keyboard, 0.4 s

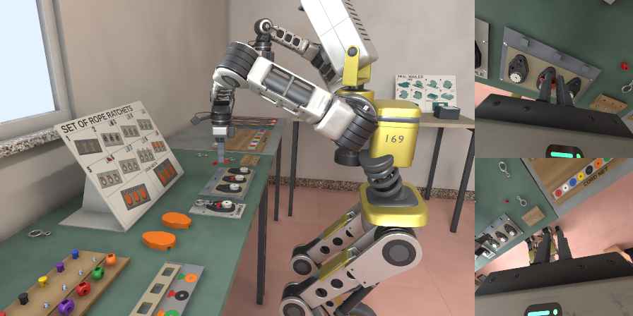R 103 111 1360, 0 100 0, 54 0 84, 15. L -53 338 1030, 0 100 0, 3 0 100, 11. Base. Camera 425, 0 31 95, 100 0 0

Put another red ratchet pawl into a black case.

L> d38 f15 w38 q37 x11
